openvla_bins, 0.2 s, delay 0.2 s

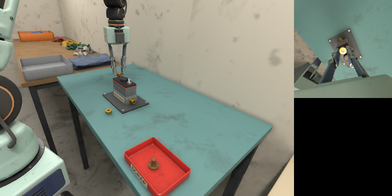R -129 -127 726, -3 88 47, 90 -18 39, 26. Base. Camera 1220, 3 -88 -47

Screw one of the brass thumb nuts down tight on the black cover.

128 128 128 131 55 89 75 128 128 128
